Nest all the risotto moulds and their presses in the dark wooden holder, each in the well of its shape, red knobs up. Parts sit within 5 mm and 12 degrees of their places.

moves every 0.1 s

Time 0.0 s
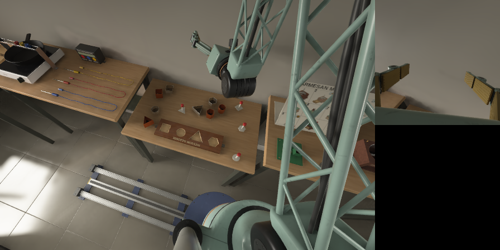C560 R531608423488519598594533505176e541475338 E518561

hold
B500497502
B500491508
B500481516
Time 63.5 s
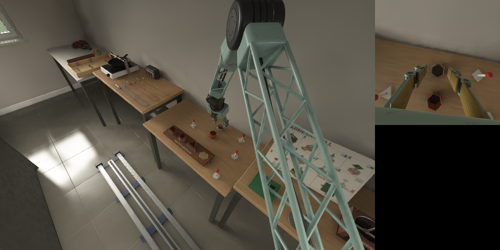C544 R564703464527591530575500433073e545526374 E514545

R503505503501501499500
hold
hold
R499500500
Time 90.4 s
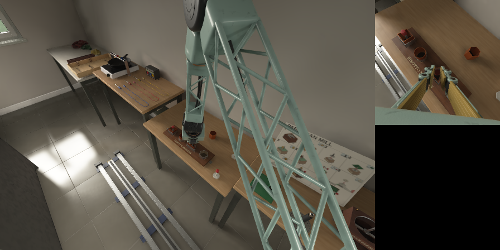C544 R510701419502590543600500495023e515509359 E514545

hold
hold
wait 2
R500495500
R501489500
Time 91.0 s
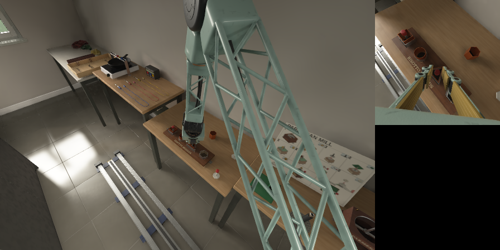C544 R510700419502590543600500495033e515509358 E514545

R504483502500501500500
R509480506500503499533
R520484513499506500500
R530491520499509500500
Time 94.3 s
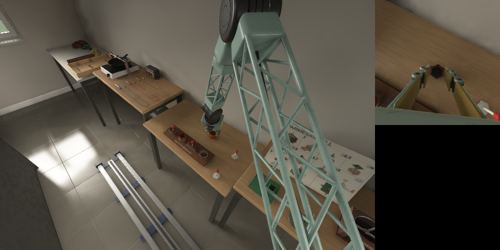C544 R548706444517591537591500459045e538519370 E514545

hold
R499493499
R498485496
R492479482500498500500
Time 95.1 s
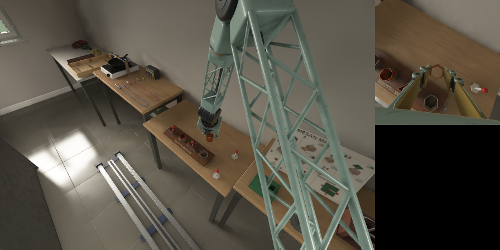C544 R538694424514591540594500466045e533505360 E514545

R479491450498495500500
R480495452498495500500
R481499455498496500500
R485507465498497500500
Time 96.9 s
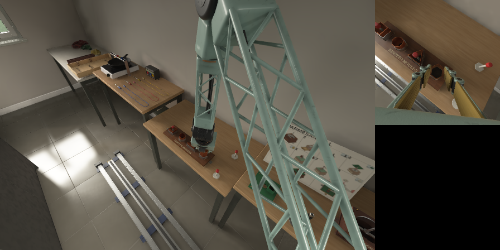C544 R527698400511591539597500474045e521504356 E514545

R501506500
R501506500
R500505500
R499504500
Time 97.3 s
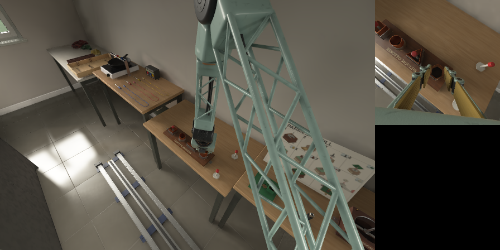C544 R527701400511591539597500474045e521506358 E514545

R500505500
R500505500
R500505500
R500505500
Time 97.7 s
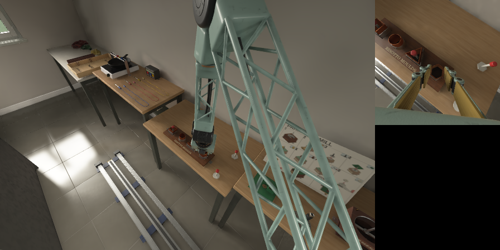C544 R527703400511591539597500474045e520508359 E514545

R500506500
R500505499
hold
hold
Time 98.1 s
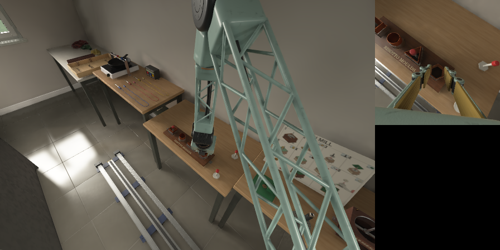C544 R527705400511591539597500474045e520510361 E514545

R500501501
hold
R500500500
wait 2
R500500499
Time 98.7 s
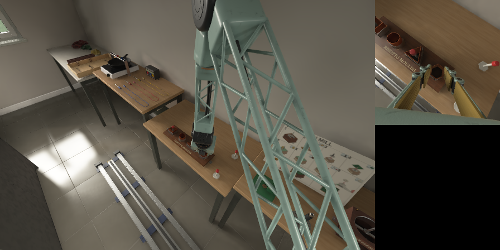C544 R527705400511591539597500474045e520510360 E514545

R500500499500500500515
hold
hold
hold
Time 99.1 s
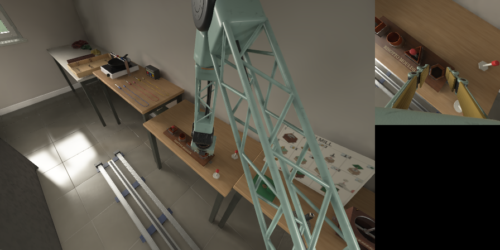C544 R527705400511591539597500474060e520510360 E514545

hold
R500495501
R501488501
R507481500500501500500
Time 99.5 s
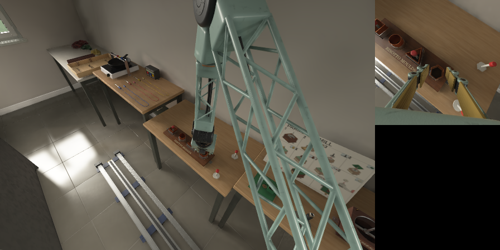C544 R528701400511591539597500474060e521507359 E514545

R515477500500503500489
R529478501500505500500
R542484500499508500500
R550490500499510500500
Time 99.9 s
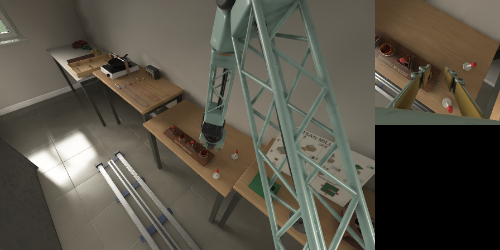C544 R542693400514592538594500465049e531499355 E514545

R551493500499510500500
R551495500499510499500
R552497500500510499500
R549499500500509499500
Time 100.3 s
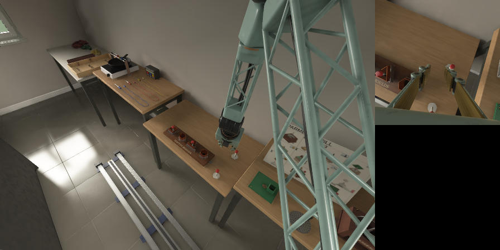C544 R565691400518592535588501452049e548496354 E514545

R546502500500509499500
R536507500500508499500
R525511500500505498500
R513510500500503498500
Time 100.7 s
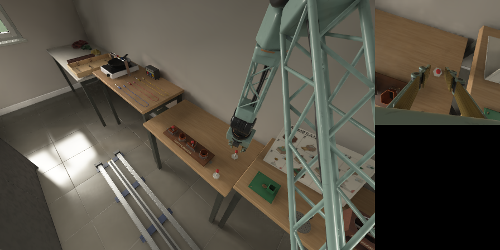C544 R579694400521592532583500444049e560498356 E514545

R505506500
R501503500
hold
hold
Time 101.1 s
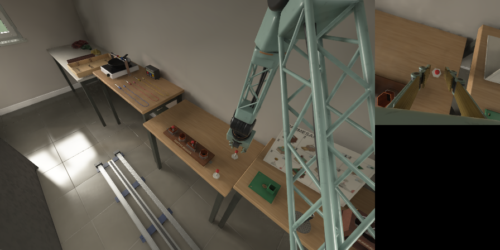C544 R580695400522592532582500443049e561500358 E514545

hold
R500506500
R500511500
R500515500
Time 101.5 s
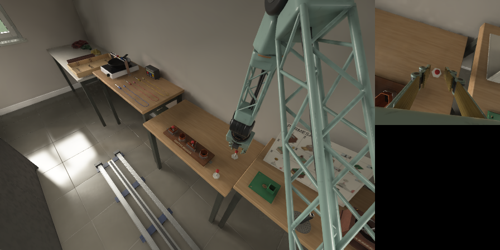C544 R580698400523592532582500443049e560502359 E514545

R499515499
R499512500
R500506500
hold
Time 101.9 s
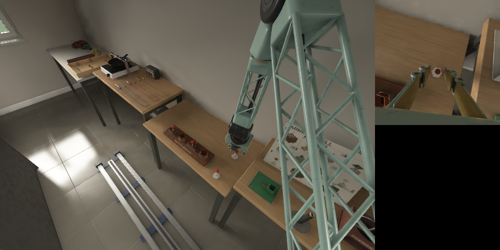C544 R580702400523592532582500443049e560507363 E514545

hold
hold
R500500500500500500462
hold
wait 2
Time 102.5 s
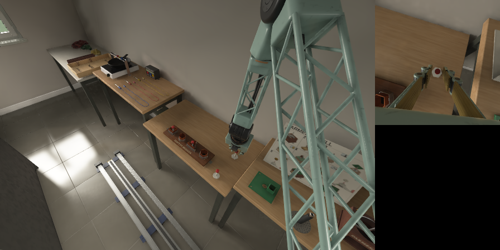C544 R580702400523592532582500443031e560507363 E514545

hold
hold
hold
hold
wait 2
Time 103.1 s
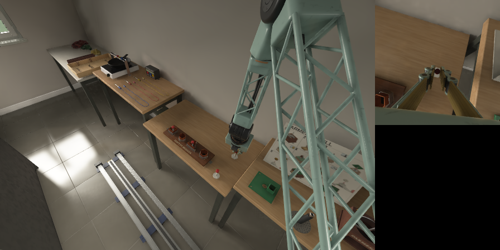C544 R580702400523592532582500443017e560507363 E514545

R499494500
R497486500
R485479500499501500500
R472477501499502500500
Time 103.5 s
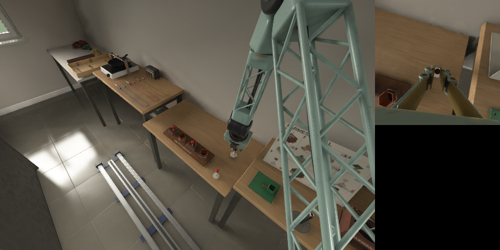C544 R575696400522592532582500443017e558502359 E514545

R460479500499502500500
R454481500500503500500
R451484500500503500500
R451486500500502500500
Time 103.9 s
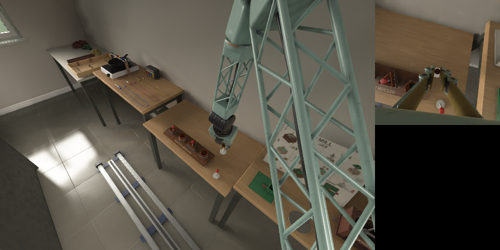C544 R555688400525592531579499439017e540495353 E514545

R452488501500502501500
R452489501500503501500
R454493501
R457498500500502501500
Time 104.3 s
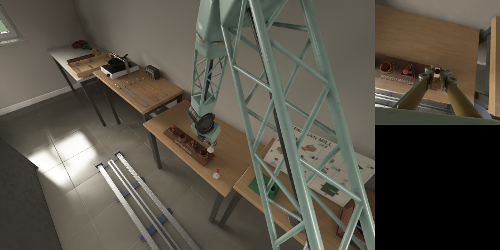C544 R535684400526592530577499436017e523492347 E514545

R469505501500502501500
R481511501
R492511501
R498505501
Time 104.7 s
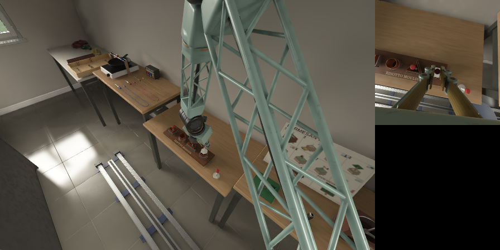C544 R527687400526592530576499435017e514495347 E514545

R501502500
hold
hold
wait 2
R500502500
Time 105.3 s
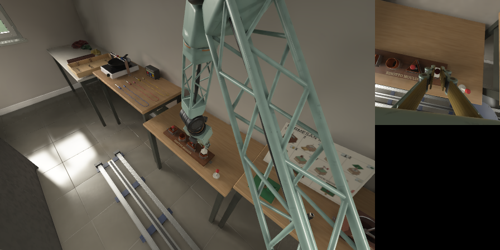C544 R527688400526592530576500435017e515496348 E514545

R500503500
R500504500
R500505500
R500506500
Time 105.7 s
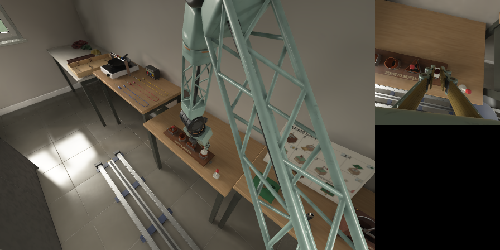C544 R527690400526592530576500435017e514497349 E514545

R500505500
R500504500
R500505500
R500505500
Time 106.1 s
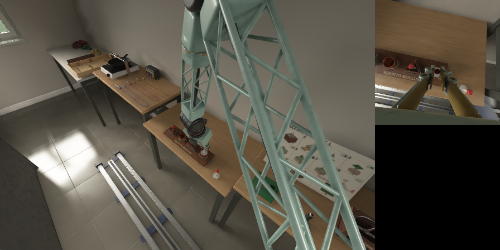C544 R527692400526592530576500435017e514499350 E514545

R500505500
R500505500
R500505500
R500505500
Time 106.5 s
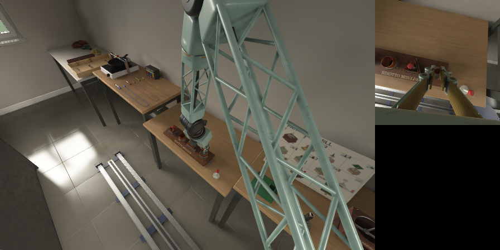C544 R527694400526592530576500435017e513501352 E514545

R500505500
R500505500
R500505500
R500505500
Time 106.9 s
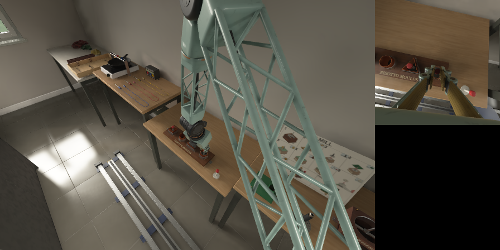C544 R527696400526592530576500435017e513503353 E514545

R500505500
R500505500
R500505500
R500505500
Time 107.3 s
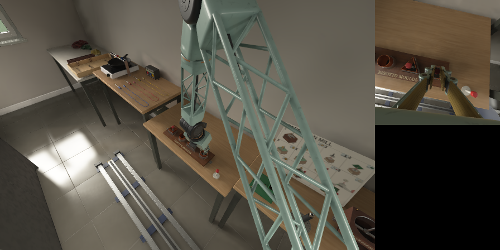C544 R527699400526592530576500435017e512505355 E514545

R500505500
R500505500
R500503500
R500501500
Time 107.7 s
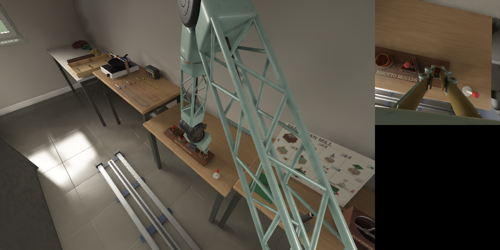C544 R527701400526592530576500435017e512507356 E514545

R500501500
hold
hold
R500501500500500500516
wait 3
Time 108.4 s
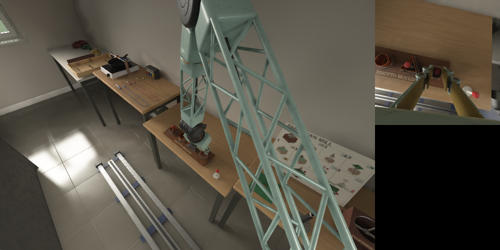C544 R527701400526592530576500435034e512507356 E514545

hold
hold
R500497500
R500490500
R502483497
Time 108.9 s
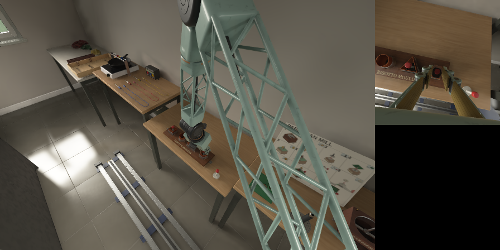C544 R527699400526592530576500435034e512505355 E514545

R504479491500501500500
R509482481500502500516
R515488469
R520494460500502499500
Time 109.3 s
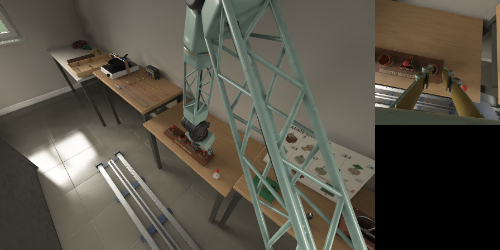C544 R531691392526592530575500434034e515497349 E514545

R522498456500503499500
R522501456499503499500
R521504459499503499500
R517507465499503499500
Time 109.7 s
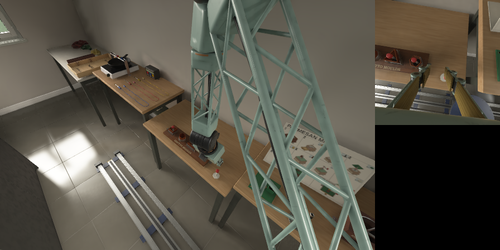C544 R540691374527592530573501431050e517496348 E514545

R513511474
R509511485499502498500
R504507493
R501504498
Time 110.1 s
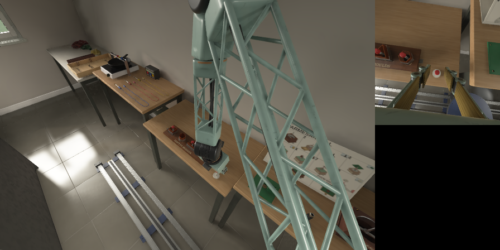C544 R544695366528591530571501430050e517500352 E514545

hold
R500501500499500500500
hold
hold
